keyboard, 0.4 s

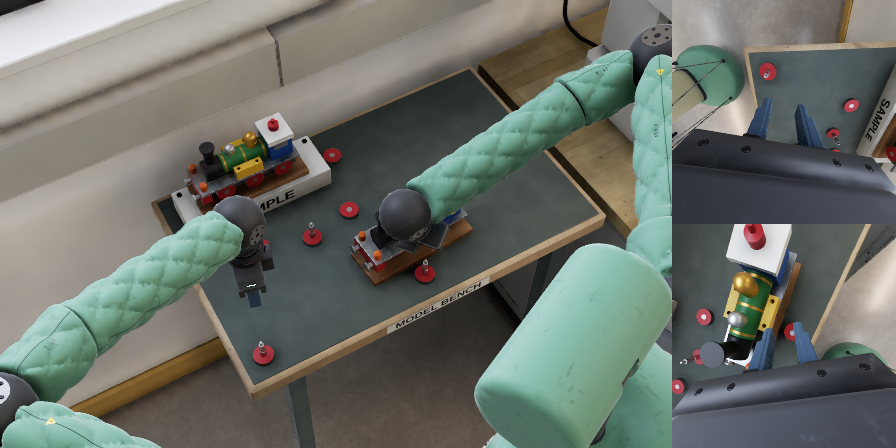R 110 1422 993, 21 89 40, 89 -1 -45, 27. L -204 1380 853, 0 100 0, -23 0 97, 33. Base. Camera 1552, -3 81 59, 100 4 0

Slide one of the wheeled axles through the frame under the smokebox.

R> d4 f32 s9 i2 e1 l1
